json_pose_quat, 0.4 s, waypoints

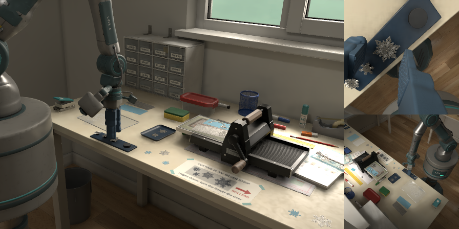R 184 -316 41, -10 1 -100, -99 4 10, 47. Base. Camera -864 -587 558, 93 5 -38, 7 -100 4
{"arm": {"position": [0.184, -0.316, 0.041], "rotation": [0.033, 0.693, -0.719, -0.036], "gripper": 0.047}, "base": [0.000, 0.000, 0.000]}

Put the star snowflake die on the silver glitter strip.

{"arm": {"position": [0.185, -0.318, 0.021], "rotation": [0.033, 0.695, -0.717, -0.035], "gripper": 0.044}}
